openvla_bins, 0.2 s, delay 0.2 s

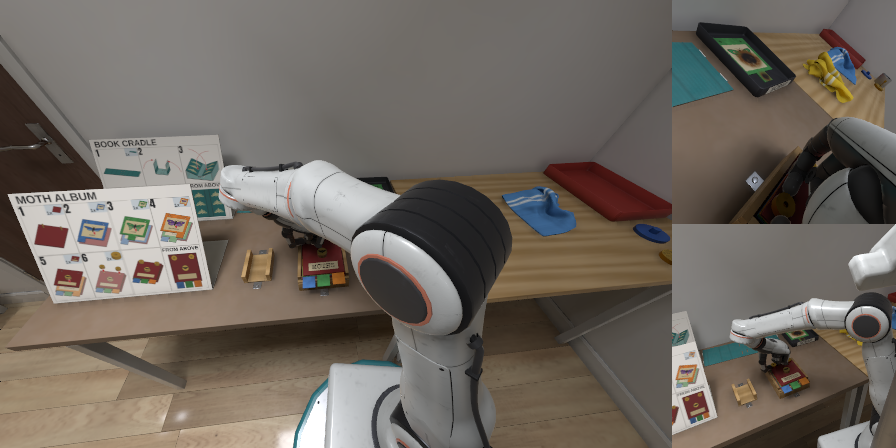R -83 60 706, 0 71 70, 94 -24 25, 13, tips 24 42 154, 25 90 155, 9 63 89, -14 60 80, -31 59 72. Base. Camera 594, 0 -71 -70

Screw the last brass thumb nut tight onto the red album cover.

129 127 128 128 74 75 22 129 129 128 128 127 128 128 128 135 128 127 134 128 127 133 128 128 128
